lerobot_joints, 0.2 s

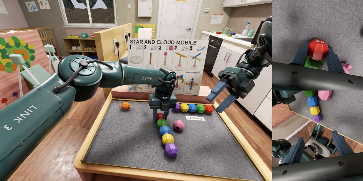R joints 124 -7 141 69 55 113 -51, 471 -229 180, -41 62 -67, 11 -70 -71, 64. L joints 102 -9 -121 52 -59 74 64, 538 -58 31, 0 0 -100, 19 -98 0, 40. Torso joints 284. Base. Camera 119 10 434, 85 9 -53, 11 -99 0
{"right_j1.pos": 123.6, "right_j2.pos": -7.0, "right_j3.pos": 141.3, "right_j4.pos": 69.1, "right_j5.pos": 55.3, "right_j6.pos": 112.8, "right_j7.pos": -51.4, "right_grip.pos": 58, "left_j1.pos": 102.4, "left_j2.pos": -9.1, "left_j3.pos": -120.8, "left_j4.pos": 51.6, "left_j5.pos": -58.7, "left_j6.pos": 73.6, "left_j7.pos": 63.7, "left_grip.pos": 36, "t1.pos": 284.0, "forward.pos": 0.0, "left.pos": 0.0, "turn_left.pos": 0.0}

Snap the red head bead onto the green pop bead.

{"right_j1.pos": 123.6, "right_j2.pos": -7.0, "right_j3.pos": 141.3, "right_j4.pos": 69.1, "right_j5.pos": 55.3, "right_j6.pos": 112.8, "right_j7.pos": -51.4, "right_grip.pos": 58, "left_j1.pos": 102.4, "left_j2.pos": -9.1, "left_j3.pos": -120.9, "left_j4.pos": 51.6, "left_j5.pos": -58.7, "left_j6.pos": 73.6, "left_j7.pos": 63.7, "left_grip.pos": 57, "t1.pos": 284.0, "forward.pos": -0.2, "left.pos": -0.1, "turn_left.pos": 0.0}
